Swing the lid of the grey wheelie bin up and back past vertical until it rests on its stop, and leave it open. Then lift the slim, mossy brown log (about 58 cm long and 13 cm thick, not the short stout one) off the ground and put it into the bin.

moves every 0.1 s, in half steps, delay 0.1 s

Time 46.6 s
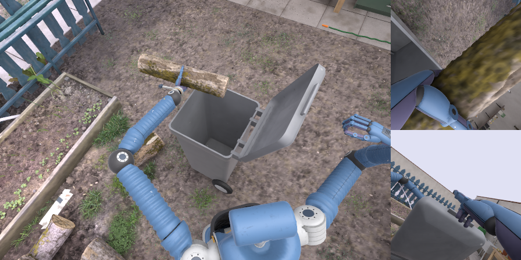C562 R642740362441576528444436553000t573610590i523580620m505584628r487577621e698831367 L470806510529474592494404474116t513519642i524378636m505382641r489378633e404764346

L604506480498516499500e543498533
L601510481498516501500e549498539
L591520487496514507500e554492538
L581530492497510512500e569470543
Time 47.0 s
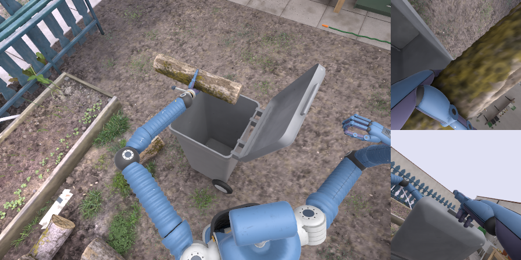C562 R642740362441576528444436553000t573610590i523580620m505584628r487577621e698830367 L492811507539474588492403475116t513519642i524378636m505382641r489378633e409770351

L568550497495508517500e577466545
L558556500493506523500e580470546
L549564502491504524500e583474545
Re495510503 L549564504491504524500e587482546
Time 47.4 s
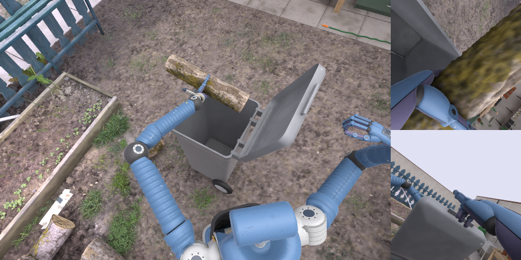C562 R643740362441576528444436553000t573610590i523580620m505584628r487577621e698831367 L506826507546481587503403477116t513519642i523378636m505381641r489378633e418770358

L546558505493504525500r501509502e597470547
L544558504493502525500e594480544
L540552505493502523500e577504537
L534554506496502522500e565530535
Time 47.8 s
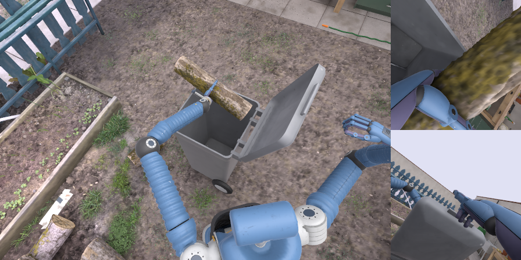C562 R643740361441576528444436553000t573610590i523580620m505584628r487577621e698830367 L515842509551491586519404479116t511518642i523378636m504381641r488378633e430772365

L527550508498502522500e551542527
L521536512498502520500e545546523
L516530509499502518500r502510502e542544520
L515528504499502516500e544530519
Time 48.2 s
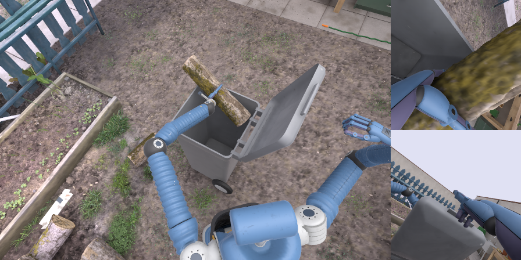C562 R642740362441576528444436553000t573610590i523580620m505584628r487577621e698830367 L521856513553498585532408479116t510517642i523379637m503379641r488375632e436784369

L512514501499502512500t504485504r501511503e541510516
L509502498r501511503e537496515
L507498498495500503500e534488512
Lt508484505r499511503e530484511
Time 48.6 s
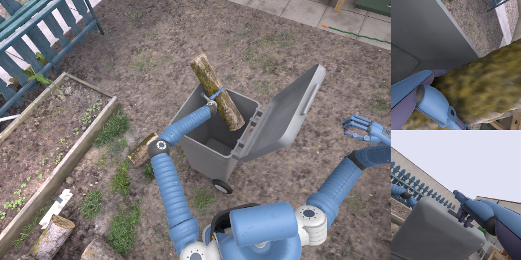C562 R642740361441576528444436552000t573610590i523580620m505584628r487577621e698830367 L522861513553500585539411476116t506519641i523382638m504379641r490372629e439791371

L506490500e528484510
Le526484510
Le528480510
Lr501509503e528480510
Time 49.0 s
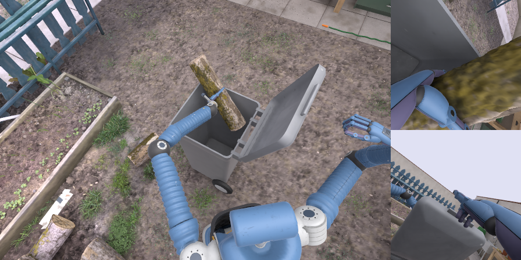C562 R643740361441576528444436553000t573610590i523580620m505584628r487577621e698830367 L522862513553501585539411477116t506518641i523382638m504379641r489372629e440792371

Le526482510
L504488499e526482510
hold
hold
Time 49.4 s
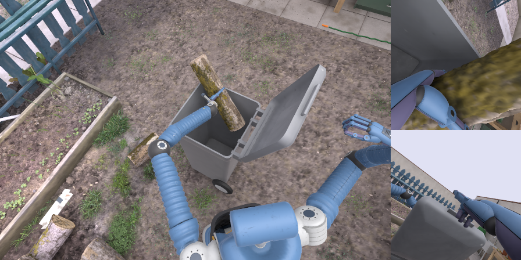C562 R642740361441576528444436553000t573610590i523580620m505584628r487577621e698830367 L522862513553501585539411477116t506518641i523382638m504379641r489371628e440791371

L504486499
L504486501
L507494498494500500500
L510510495496500505500
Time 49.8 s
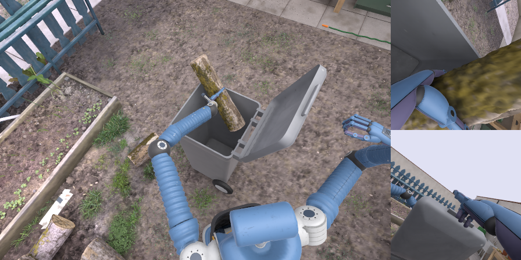C562 R642740361441576528444436553000t573610590i523580620m505584628r487577621e698830367 L523862513553501585539411476116t506519641i522382638m504379641r489371628e440791371

L518536487496500513500
L529568479498500522500
L537588473497500530500
L537592471497498532500
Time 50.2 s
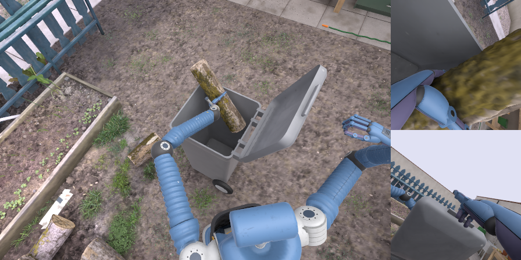C562 R642740361441576528444436553000t573610590i523580620m505584628r487577621e698830367 L525874511552505585550417475116t506519640i523382638m505380641r489373629e443796372

L536582469496498534500
L535582464496498534500
L533588466494498536500
L526590468490496535500
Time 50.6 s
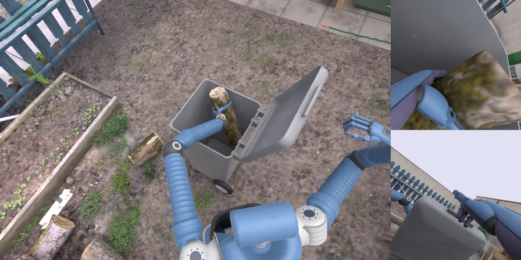C562 R643740361441576528444436552000t573610590i523580620m505584628r487577621e698830367 L532893505547515587569433474116t502520640i523387640m507380641r490372629e455804375

L525586470487496532500
L523602463487496532500t504472501i499524497m500525497r500503501
L516584465489498530500t502474500i500523497m500522497
R497496497 L491460510503502488500t502477496i500520496m500520497r500502501
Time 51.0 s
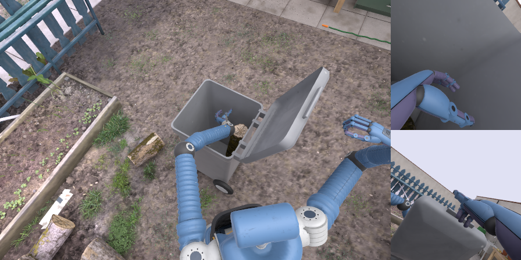C562 R643740361441576528444436553000t573610590i523580620m505584628r487577621e698831367 L537912500540531586584450479055t515489647i521420642m506418641r490381632e470811377

Lt501486499i500512498m500513499r500502501
L482450513504500487500t501491502i500508498m500509499
R497496495 Lt500491500i500506499m500507500
Lt500491499i500505499m500505500r500501501
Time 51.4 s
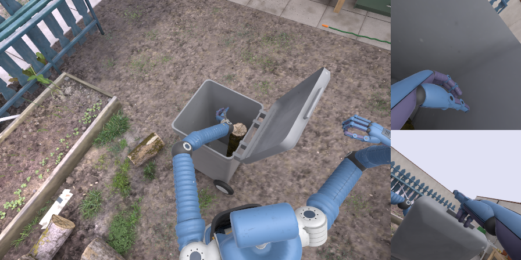C562 R642740361441576529444436553000t573610590i523580620m505584628r487577621e698831367 L536905502543526587580444477020t516471647i522437639m506435639r490384633e467809377

R501496498 L498494499t499537494i501495503m500497503r500499502
Lt499537495i501497504m500499503r500501502
R497494495 Lt500525496i501498503m500501502r500503503
Lt500500499i501503501m500504501r500505503
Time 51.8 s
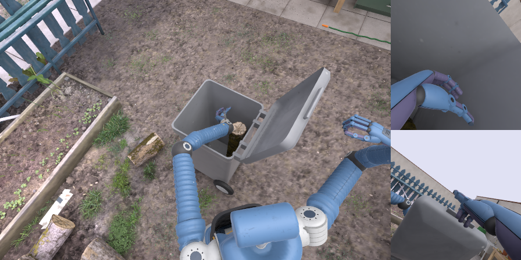C562 R643740361441576528444436552000t573610590i523580620m505584628r487577621e698831367 L536905502543526587580444478050t515500643i523435642m506436642r490384635e466809377

Lt500495501i500505500m500505500r500505502
Lt500495501i500505500m500505500r500506501
Lt500495501i500505500m500505500r500505500
Li500505500m500505500r500505500
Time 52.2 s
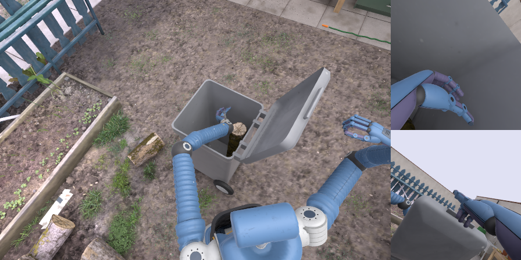C562 R642740361441576528444436552000t573610590i523580620m505584628r487577621e698831367 L536905502543526587580444478039t515496644i523440642m506442642r490391638e466809377

Lt500496500i500505500m500505500r500505500
Lt500496500i500505500m500505500r500505500
Lt500496500i500505500m500505500r500505500
Lt500495500i500505500m500505500r500505500
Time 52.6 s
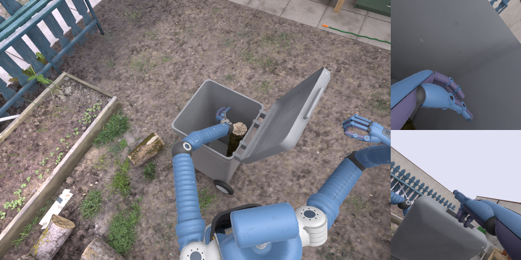C562 R642740361441576528444436552000t573610590i523580620m505584628r487577621e698831367 L536905502543526587580444478027t515490644i523447642m506448642r490398637e466809377

Lt500495500i500505500m500505500r499505500
Lt499495500i500505500m500504500r499505500
Lt499495500i500504500r500505500
Lt500495500r500505500
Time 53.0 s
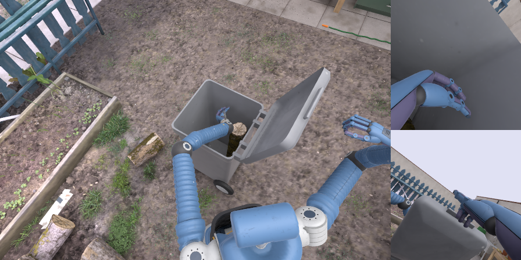C562 R642740361441576528444436552000t573610590i523580620m505584628r487577621e698831367 L536905502543526587580444478014t515483644i523453642m506454642r489404637e466809377

Lt500495500r500505500
Lt500495500r500505500
Lt500495500r500505500
Lt500495500r500505500
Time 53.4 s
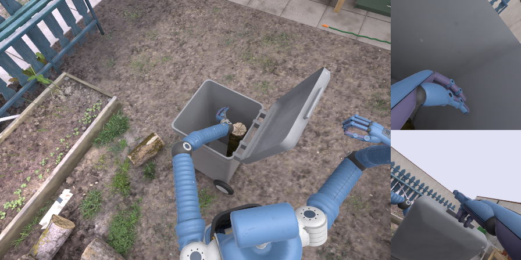C562 R642740361441576528444436552000t573610590i523580620m505584628r487577621e698831367 L536905502543526587580444478007t515477644i523455642m506455642r489411637e466809377

Lt500495500r500505500
Lt500496500r500505500
Lt500496500r500505500
Lt500496500r500505500
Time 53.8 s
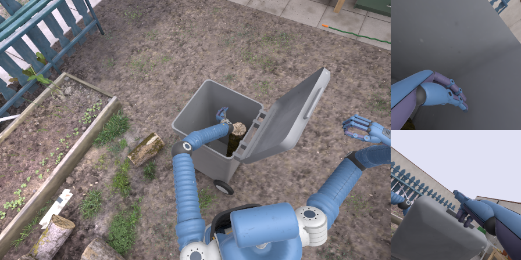C562 R642740361441576528444436552000t573610590i523580620m505584628r487577621e698831367 L536905502543526587580444478001t515471644i523455642m506455642r489417637e466809377

Lt500497499r500505500
Lt500497499r500505500
Lt500497499r500505500
Lt500495500r500505500
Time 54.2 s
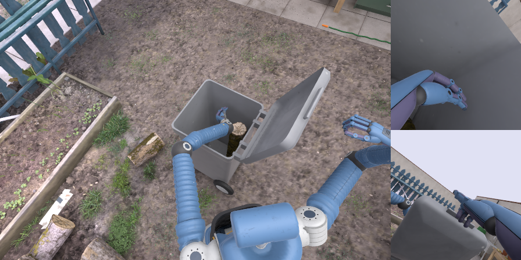C562 R642740361441576528444436552000t573610590i523580620m505584628r487577621e698831367 L536905502543526587580444478000t515467644i523454642m506455642r489423638e466809377

Lt500494500i499504499m500502499r500506500
Lt501480498i497511495m500506497r500508500
Lt502478497i497512494r500509500
Lt501488499i498506497m500503498r500510500
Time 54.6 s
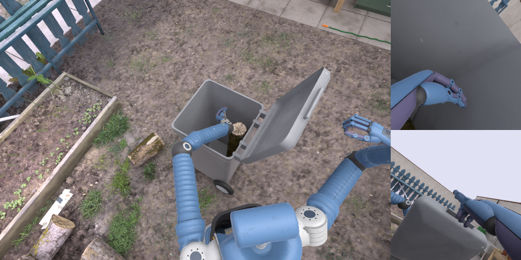C562 R642740361441576528444436552000t573610590i523580620m505584628r487577621e698831367 L536905502543526587580444478000t514463644i523456642m506455642r489432638e466809377

Lt501498500i499502499m500501499r500510500
L499494498t500501500i500500499m499500500r500508500
L499484498t499519502i503482504m500481504r500488503
L501470498499498502500t499551498i506451503m501446502r499456500e498504499
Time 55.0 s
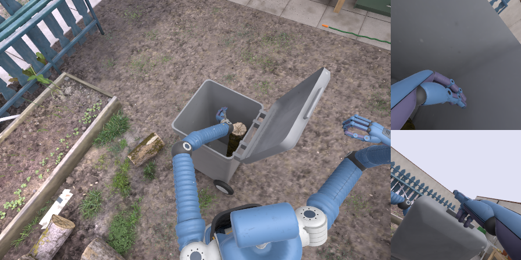C562 R643740361441576528444436552000t573610590i523580620m505584628r487577621e698831367 L536905502543526587580444478000t514465644i524454642m506454643r489443638e466809377

L504448501499494502500t500569489i503432495m500431494r500442494e488508497
L503430503497492503500t501555486i500449491m499450490r500451489e485506496
L505408506496490505500t501530488i494475491m499478492e496480501
L507394506496488505500i495488494m500489495
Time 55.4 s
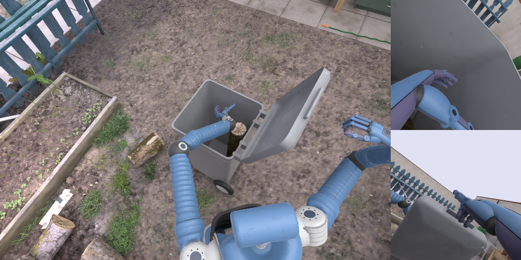C562 R642740361441576528444436552000t573610590i523580620m505584628r487577621e698831367 L536894503538529588582446482116t514534635i527385639m506384638r489380632e462808376

L511390505496488505500
R499496498 L509388505494488505500m500496498
L507388506494488505500i500498499e515454504
L510388503494488505500e514464502
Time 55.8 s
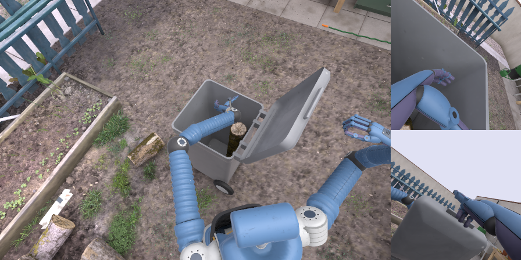C562 R643740361441575528444436552000t573610590i523580620m505584628r487577621e697831367 L537871505529533590585448491116t515540631i523377635m506376635r489375630e463795377

L511390499495488503500e516470502
L513388498495490503500e514480502
L514388496495490503500e514490502
L514394496496490501500e517510505
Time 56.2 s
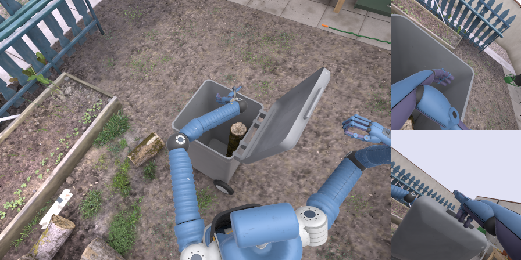C562 R642740361441576528444436552000t573610590i523580620m505584628r487577621e697830367 L540849505521538590587451500116t515540631i523376634m506376634r489375630e464787377

L514402496496490501500e518524503
L509418496496492501500e524514505
L506440495498494501500e526500505
L503458497e522492504
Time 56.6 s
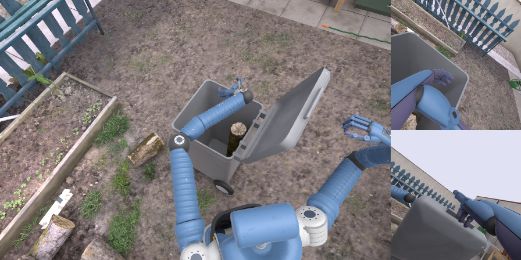C562 R642740361441576528444436552000t573610590i523580620m505584628r487577621e698831367 L542831504515542590587451508116t515540631i523376634m506376634r489375630e465788378

L503478497
hold
hold
hold
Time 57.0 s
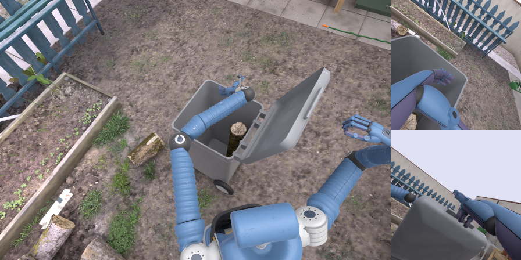C562 R642740361441576528444436552000t573610590i523580620m505584628r487577621e698830367 L542828504514542590587452509116t515540631i523376634m506376634r489375630e466786378

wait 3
L497494497
hold
L497494497
hold
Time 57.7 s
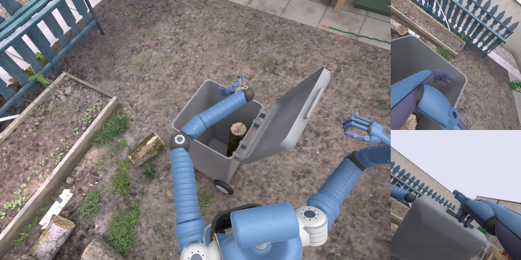C562 R642740361441576528444436552000t573610590i523580620m505584628r487577621e698830367 L542827504514542590587452509116t515540631i523376634m506376634r489375630e466786378

hold
hold
hold
hold
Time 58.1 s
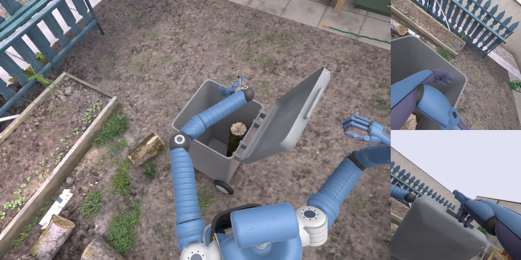C562 R642740361441576528444436552000t573610590i523580620m505584628r487577621e698830367 L542827504514542590587452509116t515540631i523376634m506376634r489375630e466786378

hold
hold
hold
hold
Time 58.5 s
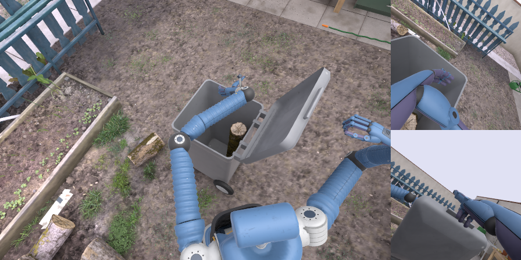C562 R642740361441576528444436552000t573610590i523580620m505584628r487577621e698830367 L542827504514542590587452509116t515540631i523376634m506376634r489375630e466786378

done
